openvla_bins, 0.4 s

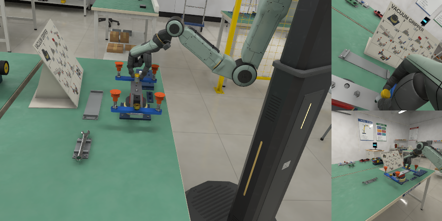R -122 -154 1272, -16 86 48, -98 -21 4, 7, tips 19 39 148, 21 75 150, 8 54 76, -14 51 68. Base. Camera 1432, 11 -87 -48

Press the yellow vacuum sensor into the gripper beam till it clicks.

127 130 129 128 128 128 0 128 128 128 128 128 128 128 128 128 128 128 128 128 128 128
